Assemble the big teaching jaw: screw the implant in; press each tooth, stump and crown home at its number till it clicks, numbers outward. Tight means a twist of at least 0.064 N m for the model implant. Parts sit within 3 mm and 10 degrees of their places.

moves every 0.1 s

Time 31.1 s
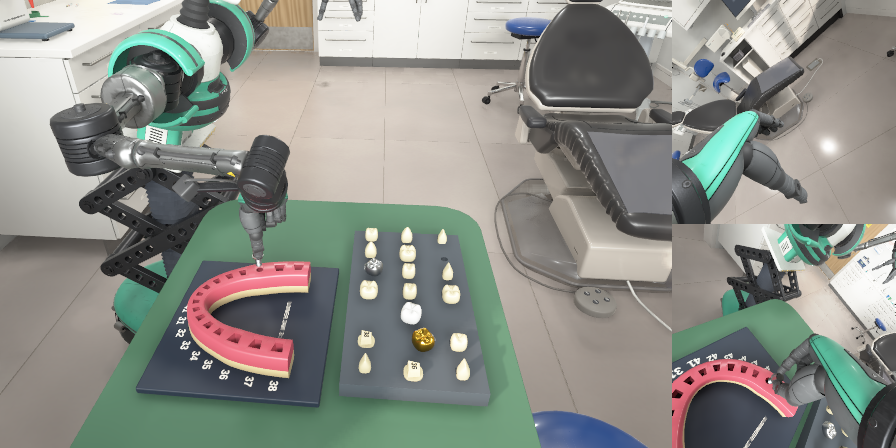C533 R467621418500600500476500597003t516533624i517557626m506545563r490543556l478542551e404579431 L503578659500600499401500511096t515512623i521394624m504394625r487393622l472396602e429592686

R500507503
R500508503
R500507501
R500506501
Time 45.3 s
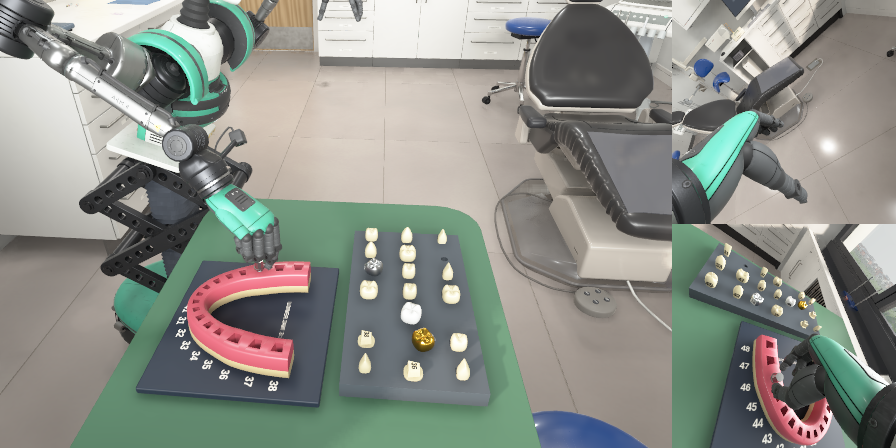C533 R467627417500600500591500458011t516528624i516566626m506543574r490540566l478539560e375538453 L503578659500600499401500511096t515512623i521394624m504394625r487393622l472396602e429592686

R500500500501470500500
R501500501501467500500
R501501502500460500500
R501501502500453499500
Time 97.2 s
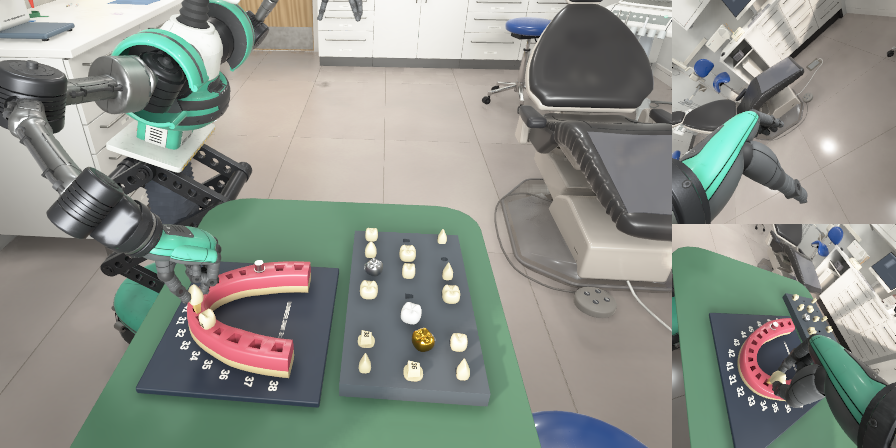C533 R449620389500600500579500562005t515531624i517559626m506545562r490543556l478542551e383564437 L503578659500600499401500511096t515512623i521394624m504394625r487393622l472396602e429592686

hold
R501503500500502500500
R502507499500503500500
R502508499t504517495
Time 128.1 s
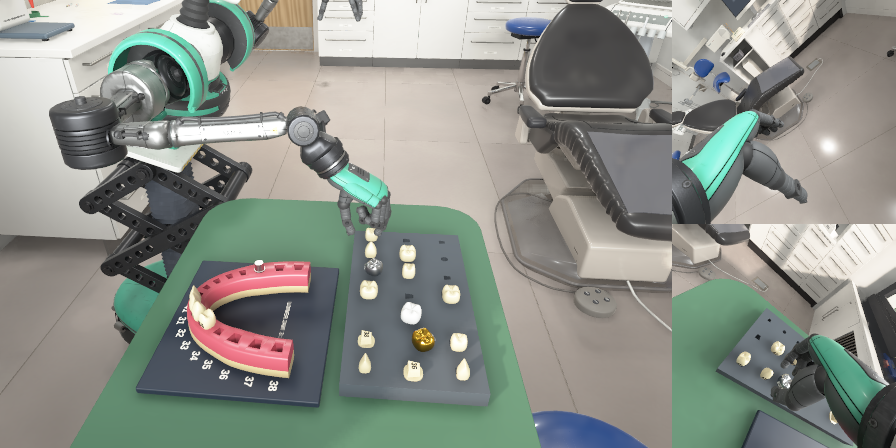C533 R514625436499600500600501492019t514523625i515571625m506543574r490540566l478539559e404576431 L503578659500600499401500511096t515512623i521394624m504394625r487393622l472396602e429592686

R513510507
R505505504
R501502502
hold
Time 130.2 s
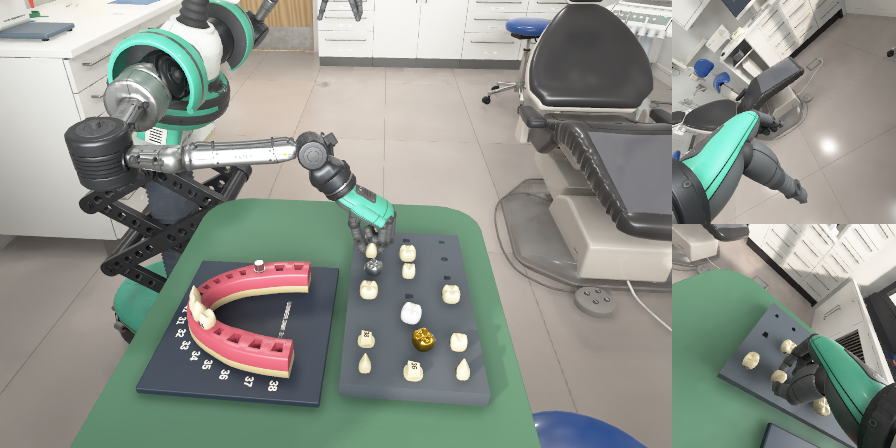C533 R516635437500600500600500491008t515531625i515563625m507543574r490540566l478539559e407585431 L503578659500600499401500511096t515512623i521394624m504394625r487393622l472396602e429592686

Ri500495500
Rt500502499i500499500
Rt501510497i501495498m500500499r500500499
Rt502516495i502489496m500500497r500500497l500500497
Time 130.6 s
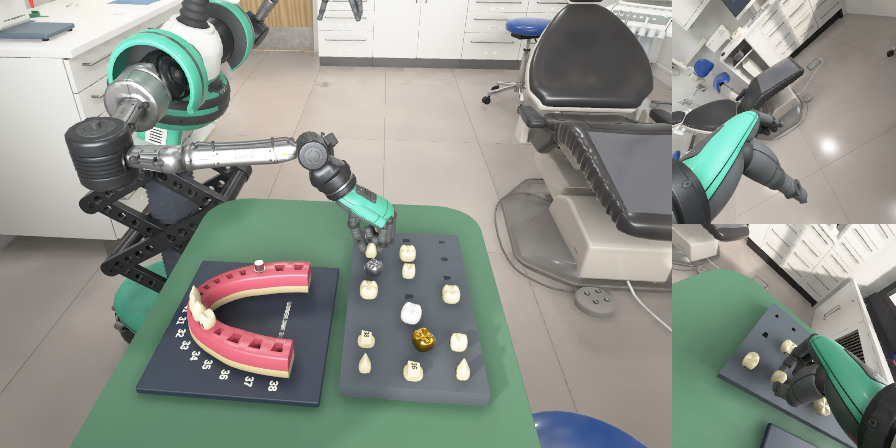C533 R516635437500600500600500491005t515532624i516561625m507544573r490540565l478539559e407585431 L503578659500600499401500511096t515512623i521394624m504394625r487393622l472396602e429592686

Rt502519494i503484494l501500497
R500499500m500500497r500500497
R500497500m500500497r500500497l501501498
R500493500t502516495i502484494m500500497l501500498
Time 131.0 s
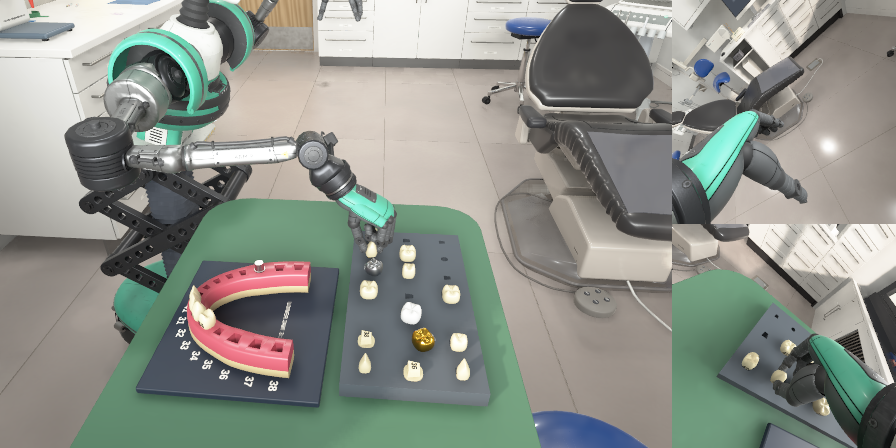C533 R516635437500600500600500491004t515533624i516561625m507544570r490540562l479540556e407585431 L503578659500600499401500511096t515512623i521394624m504394625r487393622l472396602e429592686

R500487500m500500497r500500497l500500498
R499479500500502500500
R497470499500505500500m500500497r500501497l500500498
R489464495500508500500
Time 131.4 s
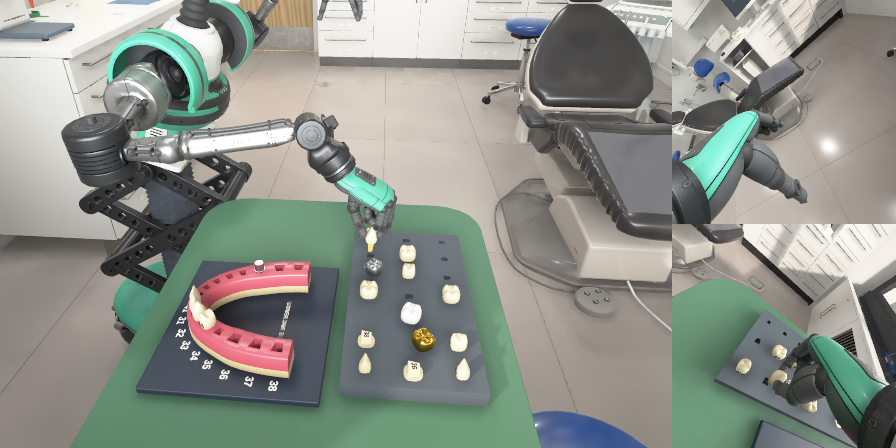C533 R515625436500600500599500486004t515533624i516561625m507544566r490540558l479540553e407583431 L503578659500600499401500511096t515512623i521394624m504394625r487393622l472396602e429592686

R477462490500511500500m500500497l500501498
R465466486500513500500r499501498e466428511
R457474483500515500500
R452484480500516500500m500501499r500501499l500501499
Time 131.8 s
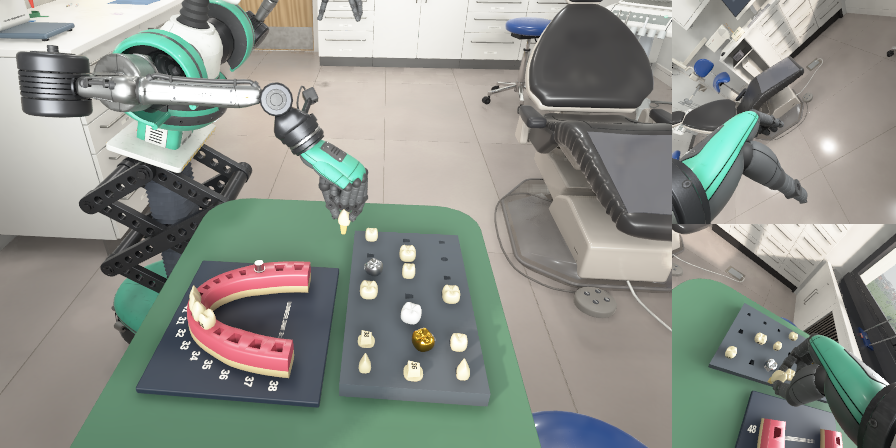C533 R503614432501600500596499471004t515533624i516561625m507544564r490541556l478541552e395558435 L503578659500600499401500511096t515512623i521394624m504394625r487393622l472396602e429592686

R449493478501515501500
R449498478501515501500r500502499
R449500478501515501500
R449500479500515500500
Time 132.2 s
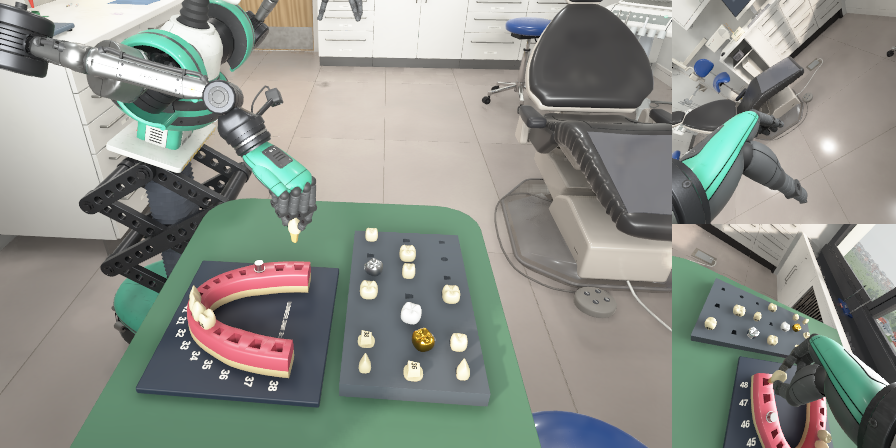C533 R480612422500600500586500449005t515533624i516561625m507545563r490543556l478542551e378545446 L503578659500600499401500511096t515512623i521394624m504394625r487393622l472396602e429592686

R449500479500515500500
R450501480500514501500e467500522
R451503480500514501500e464516516
R456509482500513501500e467526511
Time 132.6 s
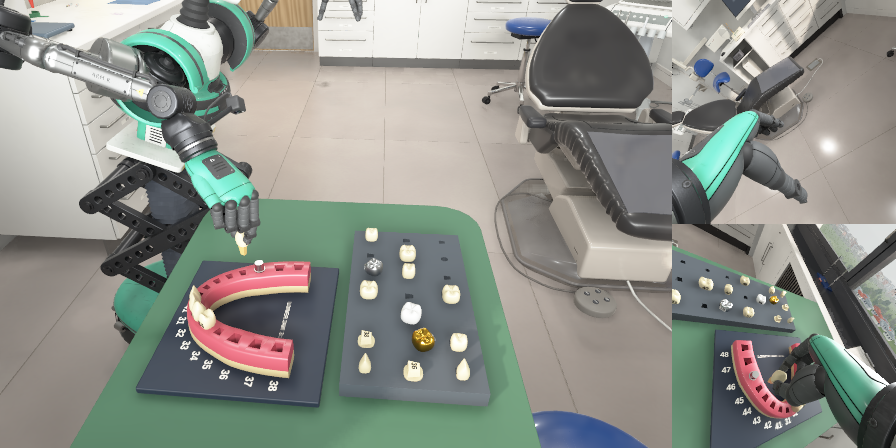C533 R460613413501600500574499432005t515533624i516561625m507545563r490543555l478542551e364545456 L503578659500600499401500511096t515512623i521394624m504394625r487393622l472396602e429592686

R464514484500512501500e474526507
R475517490500509501500e484520504
R487516494500506501500e493510501
R494512498500503501500
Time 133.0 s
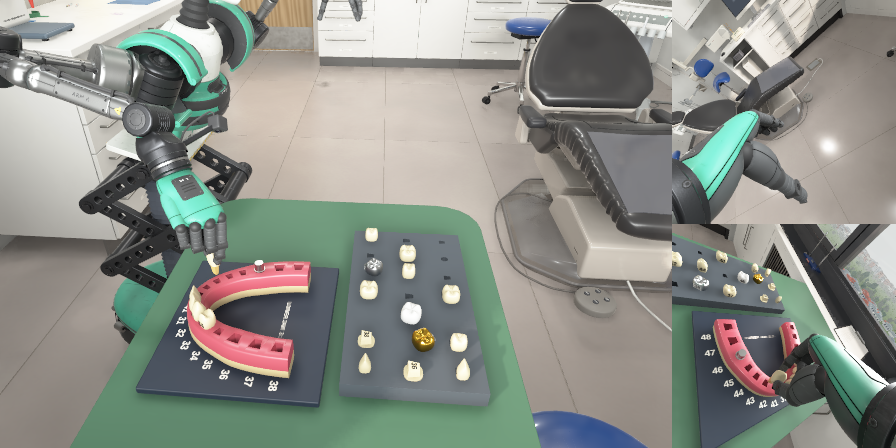C533 R451619410500600500565500424005t515533624i516561625m507545563r490543555l478542551e356553459 L503578659500600499401500511096t515512623i521394624m504394625r487393622l472396602e429592686

hold
R500501500
hold
hold
R501504499500503500500
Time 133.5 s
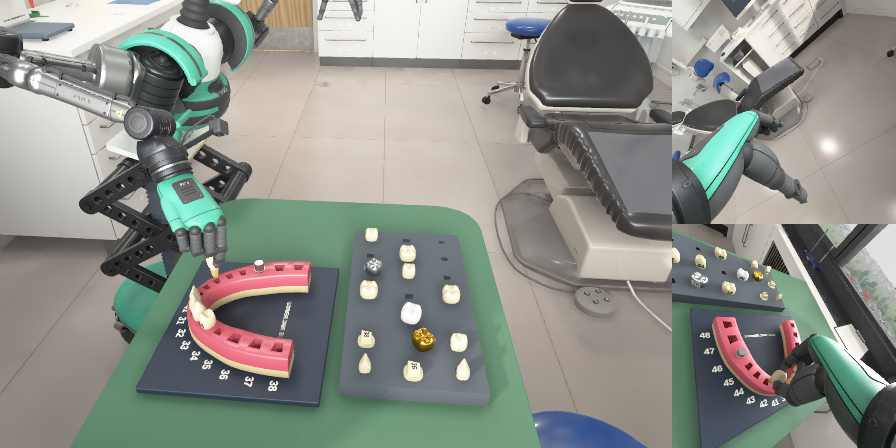C533 R451620410500600500565500424005t515533624i516561625m507545563r490543555l478542551e356553458 L503578659500600499401500511096t515512623i521394624m504394625r487393622l472396602e429592686

R501508499500504500500
R501509499500503500500
R500507500
R500506500
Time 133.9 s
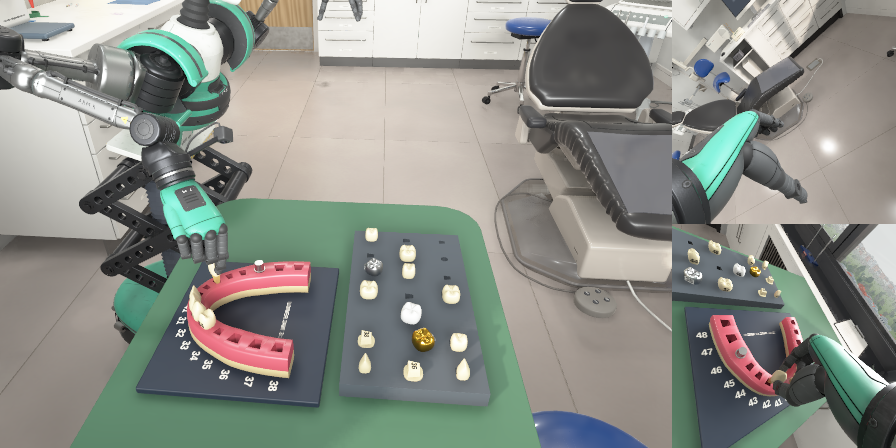C533 R451623409500600500562500421005t515533624i516561625m507545563r490543555l478542551e357553457 L503578659500600499401500511096t515512623i521394624m504394625r487393622l472396602e429592686

R500505500
hold
hold
hold
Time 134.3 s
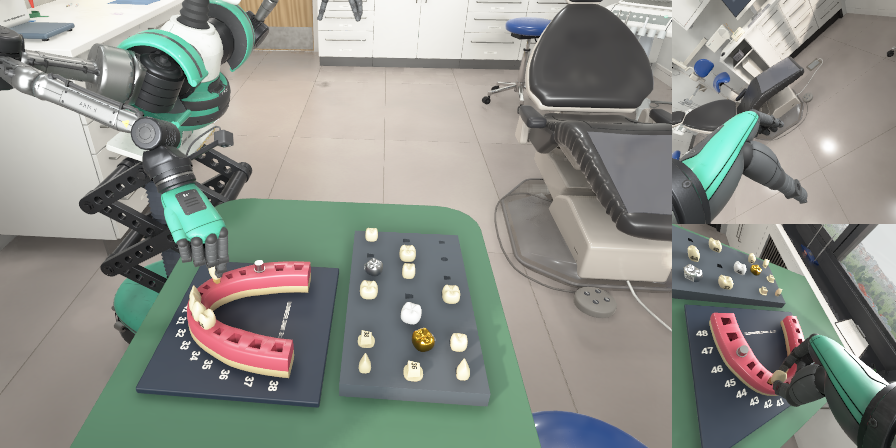C533 R451624409500600500562500421005t515533624i516561625m507545563r490543555l478542551e358553457 L503578659500600499401500511096t515512623i521394624m504394625r487393622l472396602e429592686

R500504500
R499508500
R499510500
R499510500
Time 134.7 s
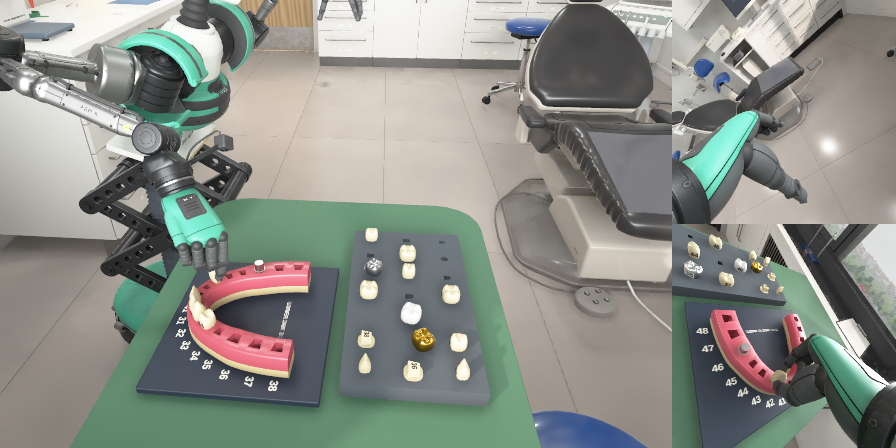C533 R451627409500600500562500421005t515533624i516560625m507545563r490543555l478542551e358553456 L503578659500600499401500511096t515512623i521394624m504394625r487393622l472396602e429592686

R500510500
R500510499
R500513499
R500515499
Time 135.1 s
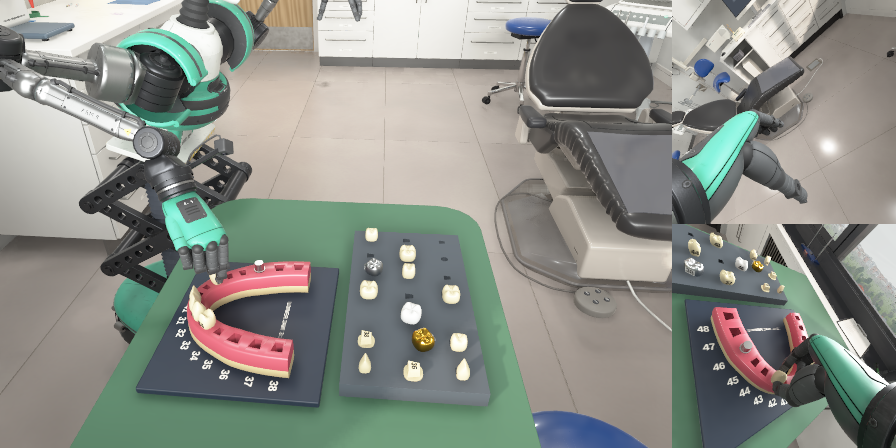C533 R451628410501600500562499421006t515531624i516559624m507545563r490543555l478542551e358553456 L502578659500600499401500511096t515512623i521394624m504394625r487393622l472396602e429592686

R500515499
R500514499
R500510499
R500506499
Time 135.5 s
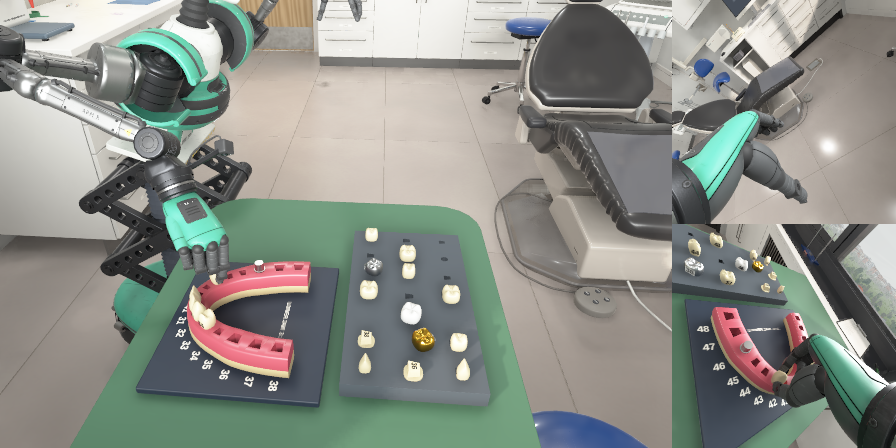C533 R451629410501600499562499421006t515531624i516559624m507545563r490543555l478542551e359553456 L502578660500600499401500511096t515512623i521394624m504394625r487393622l472396602e429592686

R500502499
R500499499
R500498499
hold
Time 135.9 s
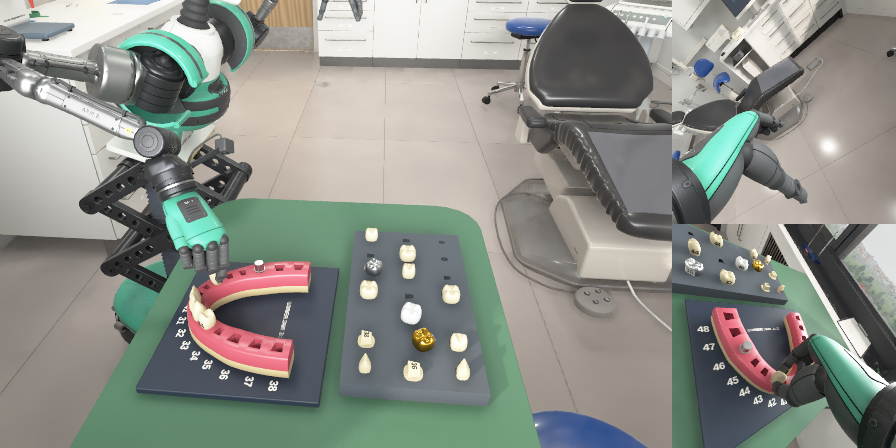C533 R451628410500600500562500421006t515531624i516559624m507545563r490543555l478542551e358553456 L503578659500600499401500511096t515512623i521394624m504394625r487393622l472396602e429592686

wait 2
Rt500510498i501493498
Rt500499500i500499500
Ri500501500
Rt500499500i500502500
Rt500499500i500502500
Rt500498500i500503500
Rt500493499i500508500m500498503r500498504l501498502
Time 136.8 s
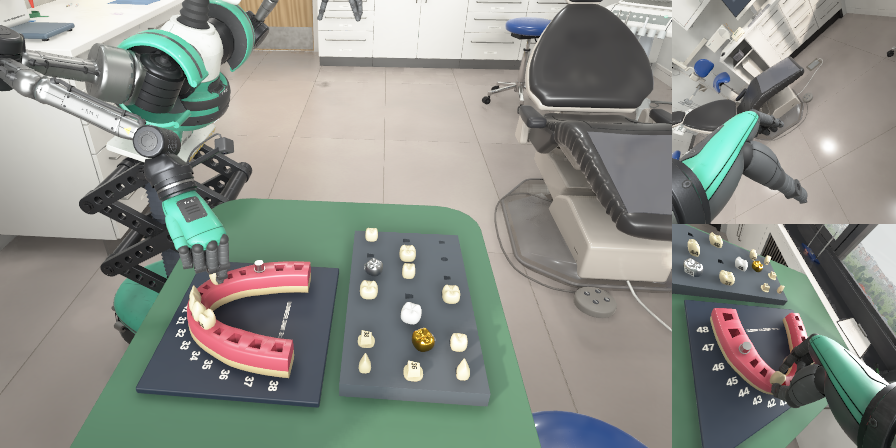C533 R451628409500600500562500421011t515528625i516562625m507545563r490543555l478542551e358553456 L503578659500600499401500511096t515512623i521394624m504394625r487393622l472396602e429592686

Rt500494499i499508500m500497505l501497503
Rt500496500m500498507r500498507l500498505
Rt500499500i500503500m499500506
R500496500m499501505l501500503
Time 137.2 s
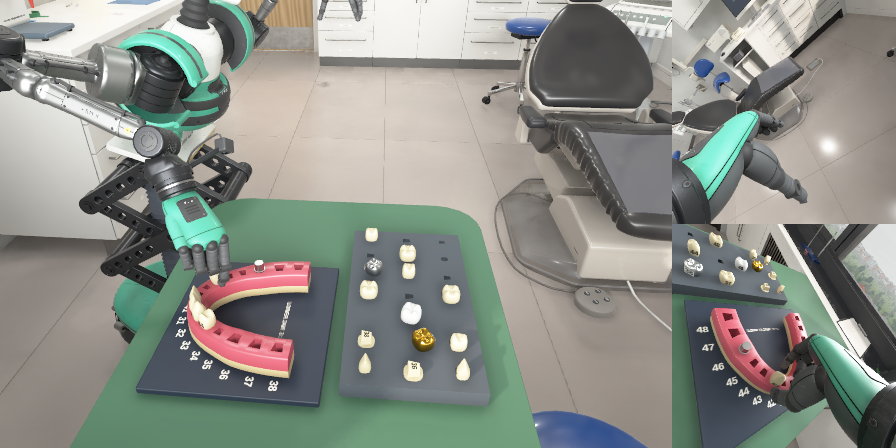C533 R451628409500600500562500421019t515522624i515570625m507542569r490541562l478539555e358553456 L503578659500600499401500511096t515512623i521394624m504394625r487393622l472396602e429592686

R500489500i500501501m500500502r500500502l501500502
R504482501500499500500m500501502r500500502
R513478502500496500500r500500502l500500502
R527481504500492500500
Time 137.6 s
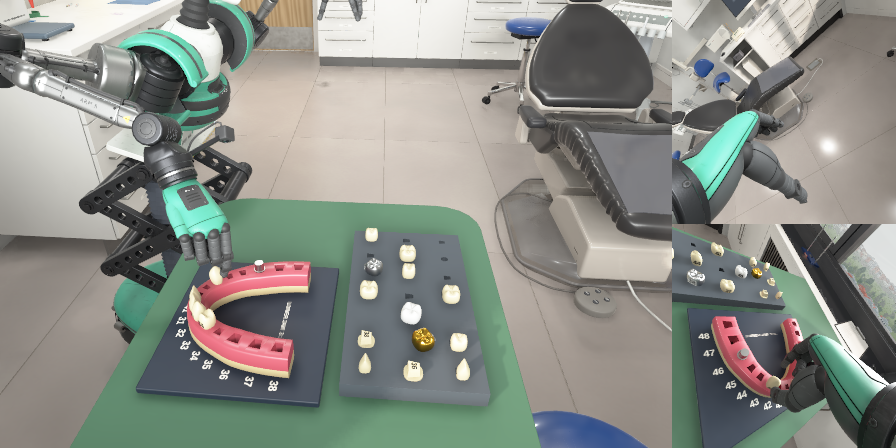C533 R453621410500600500564500423020t515522624i515572626m506543573r490541565l479539558e359552456 L503578659500600499401500511096t515512623i521394624m504394625r487393622l472396602e429592686

R542488506500488500500e522510475
R552495508500485500500m500500501
R556498508500484500500
R555500509500484500500
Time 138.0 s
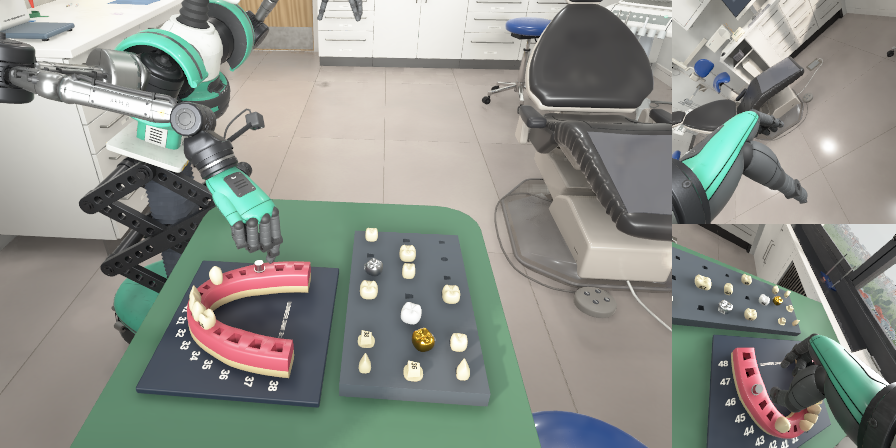C533 R472618413500600500577500437020t515522624i515572626m506543574r490541566l479539559e370557445 L503578659500600499401500511096t515512623i521394624m504394625r487393622l472396602e429592686

R555500509500485500500
R555501509499485499500
R556501509499485499500
R555503509500484499500
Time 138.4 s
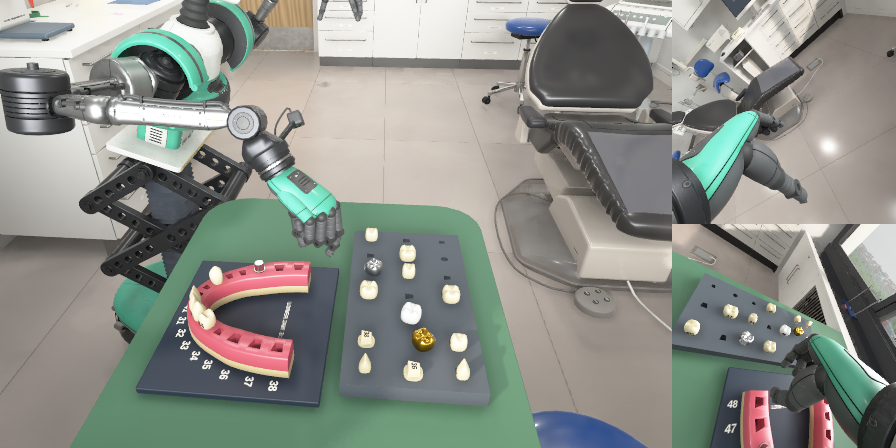C533 R492619416500600500588500452020t515522624i515572626m506543574r490541566l479539559e388566435 L503578659500600499401500511096t515512623i521394624m504394625r487393622l472396602e429592686

R555504509500484499500
R555507508499485499500
R554509508499485500500
R550511508499486500500
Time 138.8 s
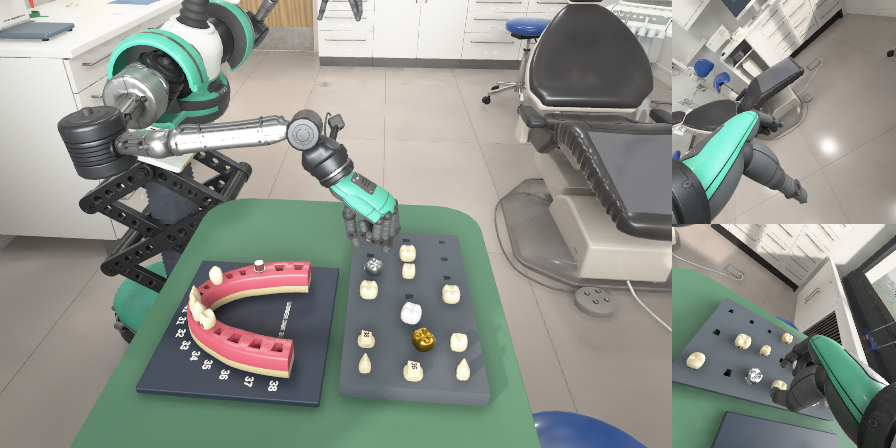C533 R517622420499600501597501475020t515522624i515572626m506543574r490541566l479539559e410582431 L503578659500600499401500511096t515512623i521394624m504394625r487393622l472396602e429592686

R542513507499488499500
R531513504499490499500e530514507
R519513502499493499500
R509509500499496499500
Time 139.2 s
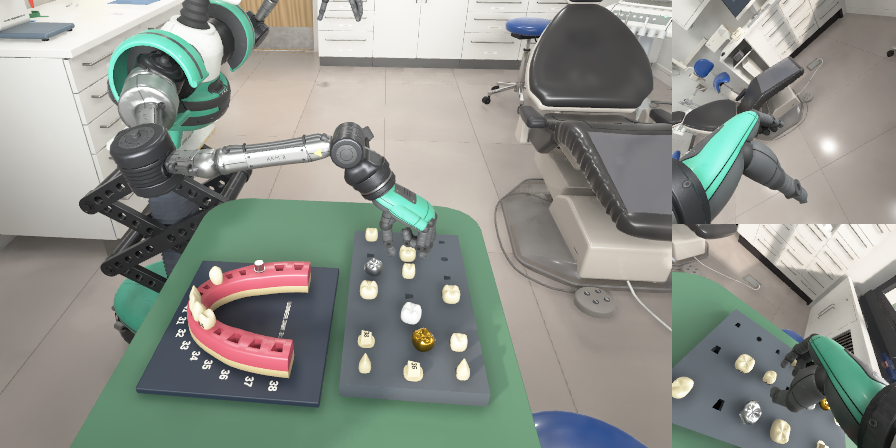C533 R531627422499600500599501490020t515522624i515572626m506543574r490541566l479539559e424590434 L503578659500600499401500511096t515512623i521394624m504394625r487393622l472396602e429592686

hold
hold
R499500500
R500500500
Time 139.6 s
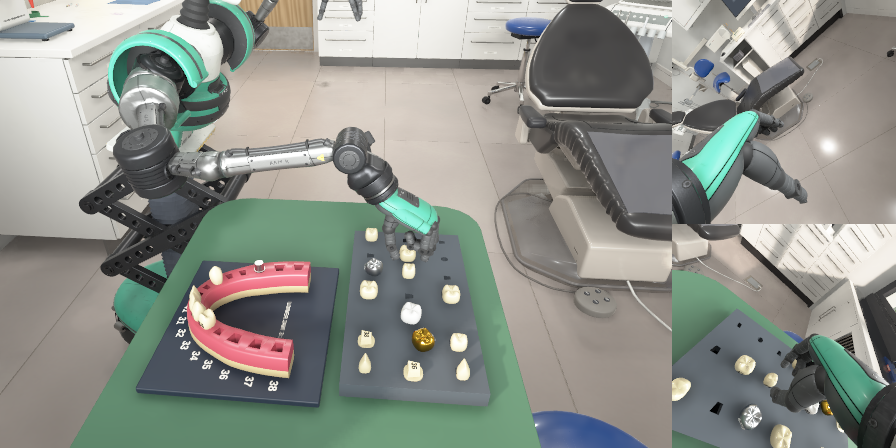C533 R532628422500600500600500491020t515522624i515572626m506543574r490541566l479539559e424590434 L503578659500600499401500511096t515512623i521394624m504394625r487393622l472396602e429592686

R500502500
R501505500
R501509500
R501513500
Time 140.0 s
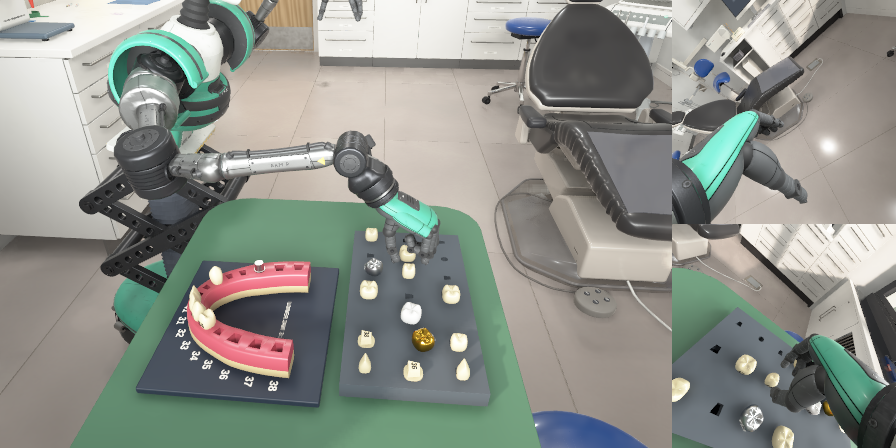C533 R532630422500600500600500491020t515522624i515572626m506543574r490541566l479539559e425591434 L503578659500600499401500511096t515512623i521394624m504394625r487393622l472396602e429592686

R500513500
R500511500
R500506500
hold
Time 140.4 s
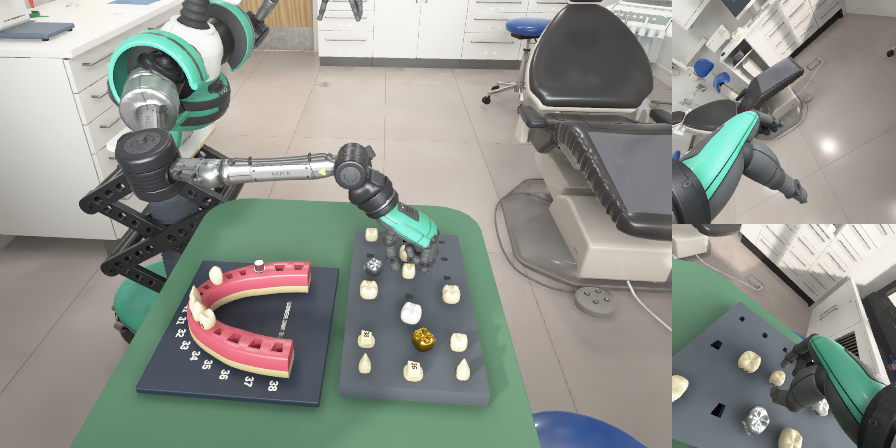C533 R532635422500600500600500491020t515522624i515572626m506543574r490541566l479539559e424592434 L503578659500600499401500511096t515512623i521394624m504394625r487393622l472396602e429592686

hold
Rt500502500i500496499
Rt500504500i500494499
Rt500504500i500495500
Rt500504500i500496500
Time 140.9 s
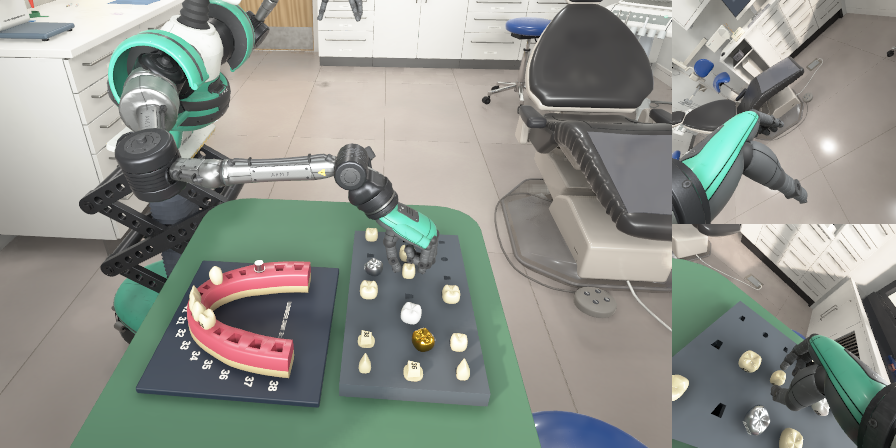C533 R532635422500600500600500491014t515525624i515567625m506543574r490541566l479539559e424592434 L503578659500600499401500511096t515512623i521394624m504394625r487393622l472396602e429592686

Rt500503500i500496500
Rt500503500i500495500
Rt500504500i500496500
Ri500495500
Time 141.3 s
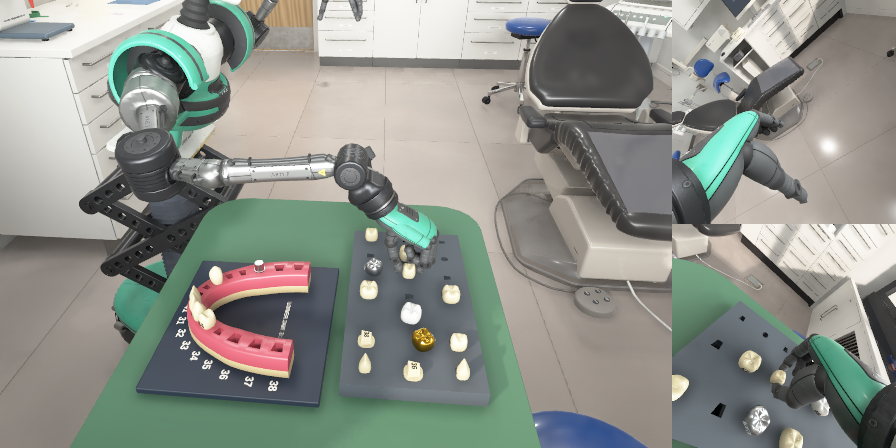C533 R532635422500600500600500491009t515529624i515563626m506543574r490541566l479539559e424592434 L503578659500600499401500511096t515512623i521394624m504394625r487393622l472396602e429592686

Rt500503499i500496499
Rt501510497i502489496m500500498r500500498l500501498
Rt501518494i503483493m500500497r500500497l501500497
Rt501519494i503482493m500500497l501501497
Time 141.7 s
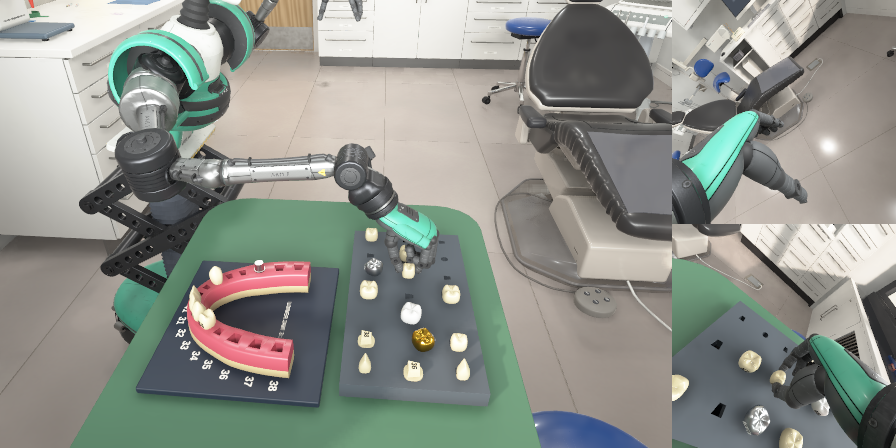C533 R532635422500600500600500491007t515530624i516560625m506543573r490541564l479539557e424592434 L503578659500600499401500511096t515512623i521394624m504394625r487393622l472396602e429592686

Rt502520494m500500497r500500497l501501498
R500499500m500500497r500500497l500500498
R500496500m500500497l500500498
R500489500m500500497r500500497l500500498
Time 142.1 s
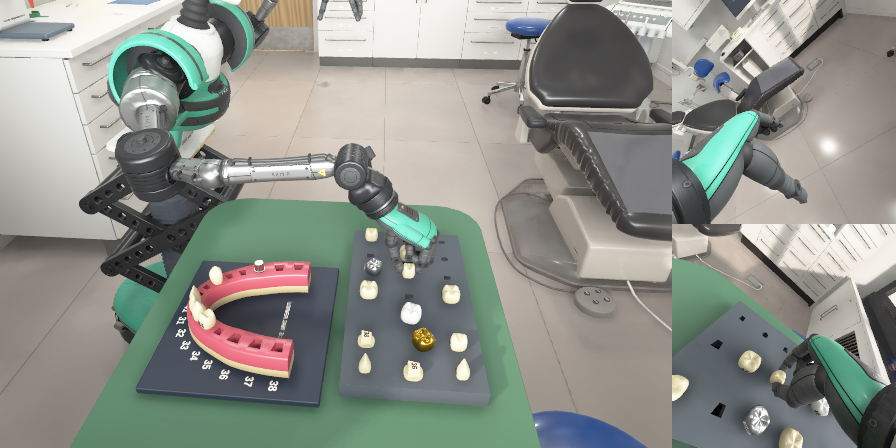C533 R532635422500600500600500491007t515530624i516560625m506544569r490540561l479540555e424592434 L503578659500600499401500511096t515512623i521394624m504394625r487393622l472396602e429592686

R500481500500501500500
R497470500500505500500m500500497r500501497l500501498
R491461499500510500500
R477457497500515500500m500500497l500501498
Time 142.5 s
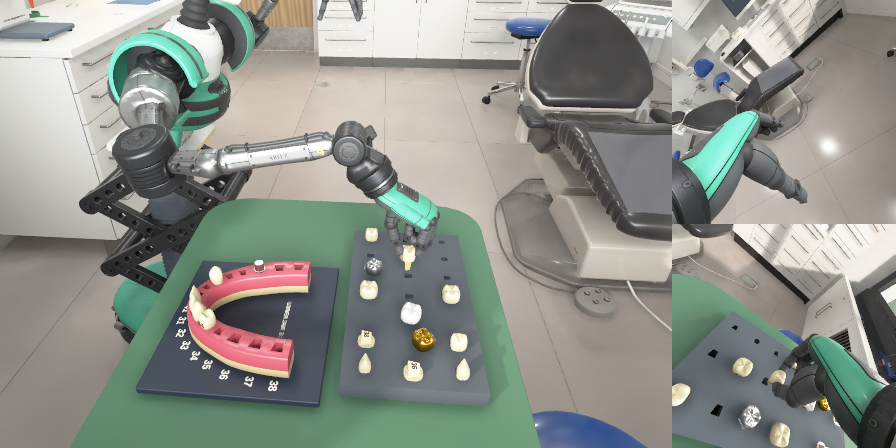C533 R531624422500600500599500484007t515530624i516560625m506544566r490541557l478541552e424589434 L503578659500600499401500511096t515512623i521394624m504394625r487393622l472396602e429592686

R463459495500518500500r499501499l500501499
R451470494500519500500
R445481493501519500500m500501499r499501499
R441492493501519501500
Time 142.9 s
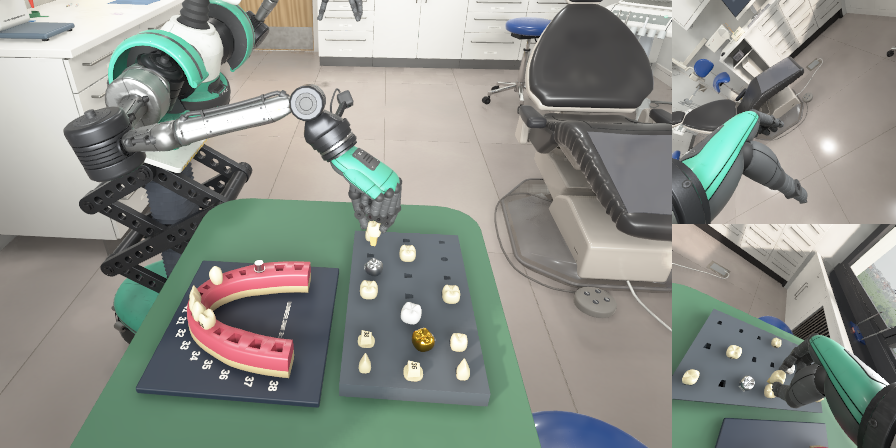C533 R516612420501600499593499462007t515530624i516560625m507544564r490542556l478542551e406579431 L503578659500600499401500511096t515512623i521394624m504394625r487393622l472396602e429592686

R440498493501519501500
R439500493501519501500e443467514
R439501493501519501500e447472518
R439500492501520501500e450476522
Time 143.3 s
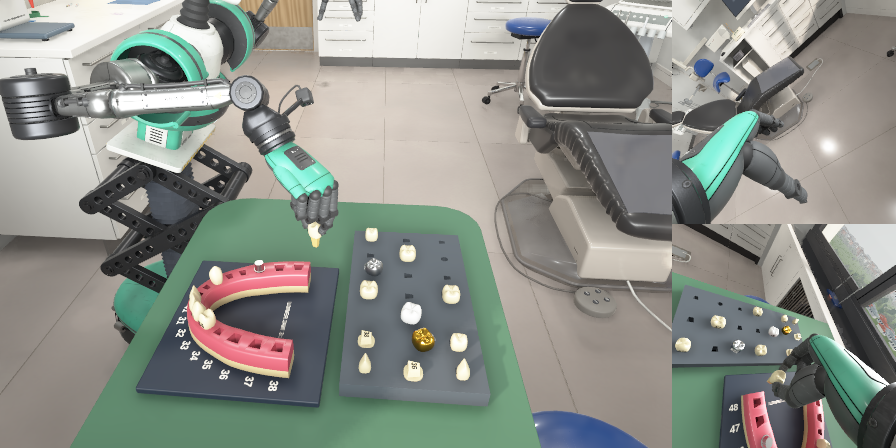C533 R489610417501600500577499437007t515530624i516560625m507545563r489542556l478542551e383565436 L503578659500600499401500511096t515512623i521394624m504394625r487393622l472396602e429592686

R439501492501520501500e453478526
R440502493500519501500e456482530
R442504493500518501500e460485531
R452512494501516501500
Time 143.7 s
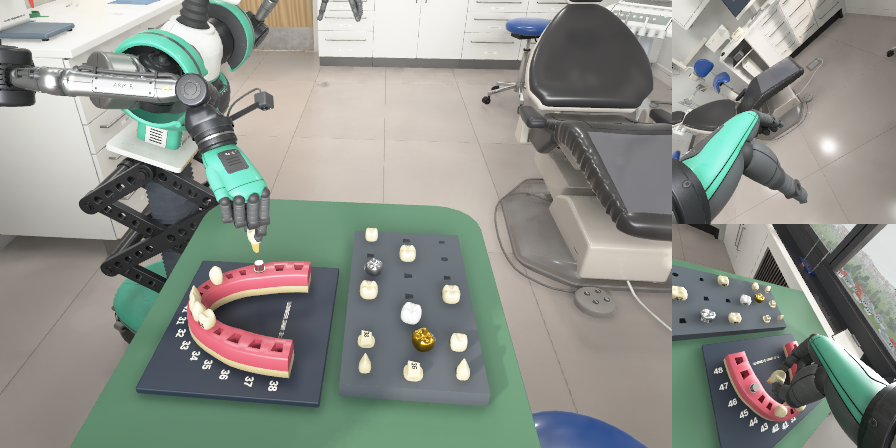C533 R465611414500600499558499418007t515530624i516560625m507545563r489542556l478542551e365558448 L503578659500600499401500511096t515512623i521394624m504394625r487393622l472396602e429592686

R465518496501512500500
R482522498501507501500
R494519499
R499512500500500501500
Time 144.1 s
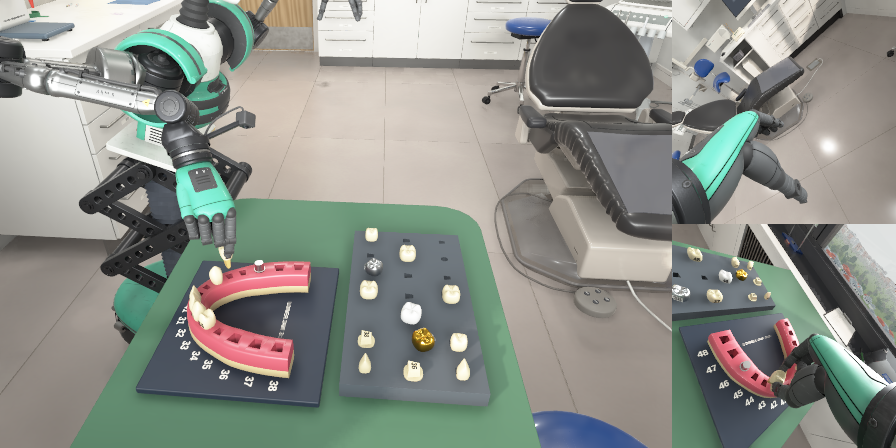C533 R455618413500600500548500412007t515530624i516560625m507545563r489542556l478542551e360556453 L503578659500600499401500511096t515512623i521394624m504394625r487393622l472396602e429592686

R500504500
hold
hold
R500503499500499500500
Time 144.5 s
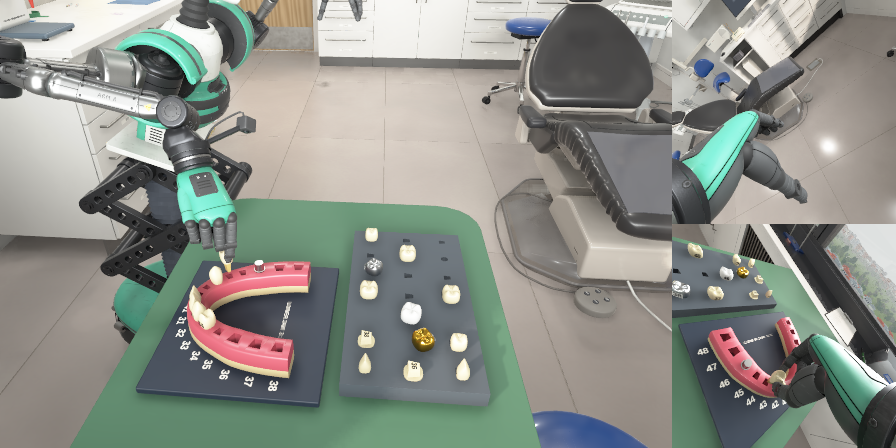C533 R455619413500600500548500412007t515530624i516560625m507545563r489542556l478542551e360556453 L503578659500600499401500511096t515512623i521394624m504394625r487393622l472396602e429592686

R500507499
R500508500500499500500
R500506500
R500505500
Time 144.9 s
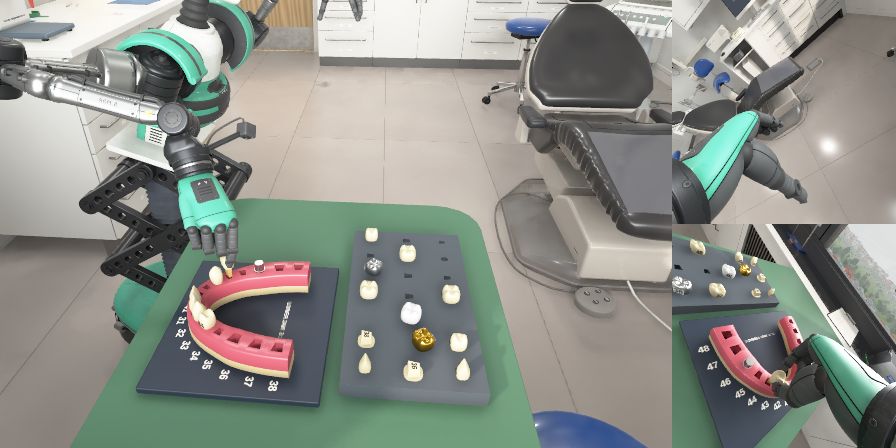C533 R455622413500600500549500413007t515530624i516560625m507545563r489542556l478542551e360556452 L503578659500600499401500511096t515512623i521394624m504394625r487393622l472396602e429592686

R499505500
hold
hold
hold
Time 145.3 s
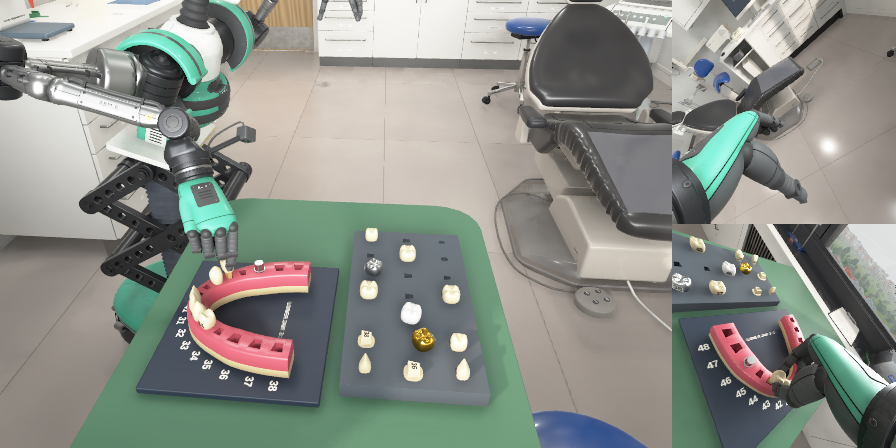C533 R455624413500600500549500413007t515530624i516560625m507545563r489542556l478542551e361556452 L503578659500600499401500511096t515512623i521394624m504394625r487393622l472396602e429592686

R500503500
R500508500
R501510500
R501510500
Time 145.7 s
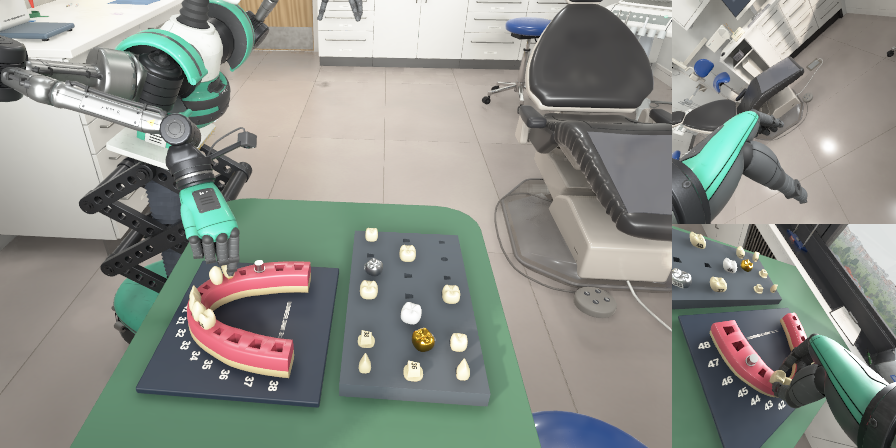C533 R455627413500600500549500413007t515530624i516560625m507545563r489542556l478542551e361556452 L503578659500600499401500511096t515512623i521394624m504394625r487393622l472396602e429592686

R500509500
R500509500
R500511500
R500513499
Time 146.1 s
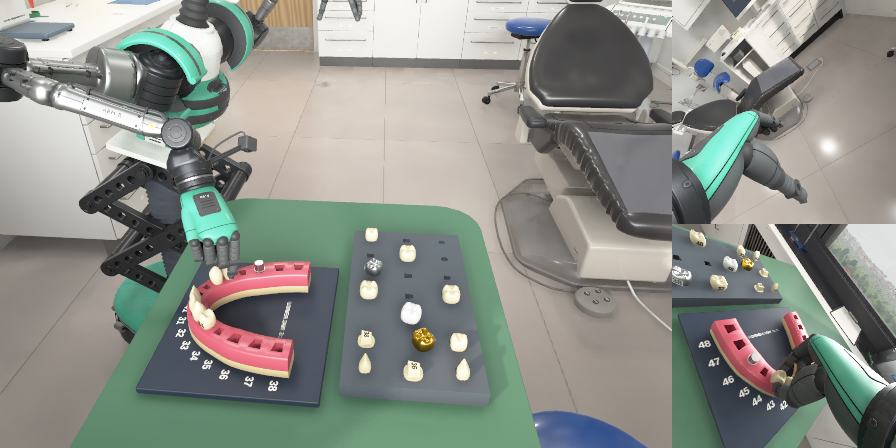C533 R455628413500600500549499413007t515530624i516560625m507545563r489542556l478542551e362556451 L502578659500600499401500511096t515512623i521394624m504394625r487393622l472396602e429592686

R500513499
hold
R500508499
R500503499
R500500499
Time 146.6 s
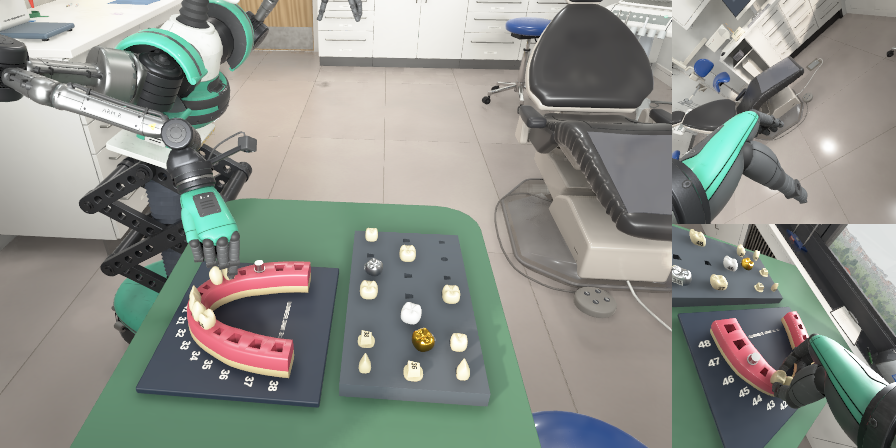C533 R455628413500600500549500413007t515530624i516560625m507545563r489542556l478542551e362556451 L503578659500600499401500511096t515512623i521394624m504394625r487393622l472396602e429592686

R500497500e497503501
R500496500
hold
hold
